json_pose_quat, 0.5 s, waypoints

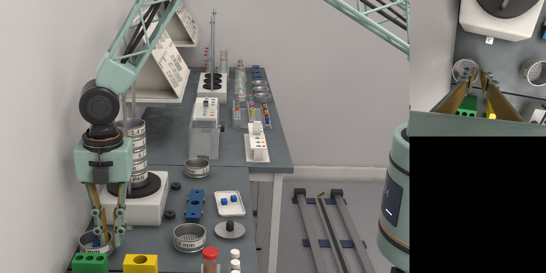R 856 184 49, 0 0 -100, -100 -5 0, 19. Camera 595 1161 703, 3 -93 -37, -100 -4 0
{"arm": {"position": [0.856, 0.184, 0.049], "rotation": [0.000, 0.724, -0.690, 0.000], "gripper": 0.019}}

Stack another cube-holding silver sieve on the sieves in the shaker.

{"arm": {"rotation": [-0.002, 0.724, -0.689, 0.003], "gripper": 0.002}}
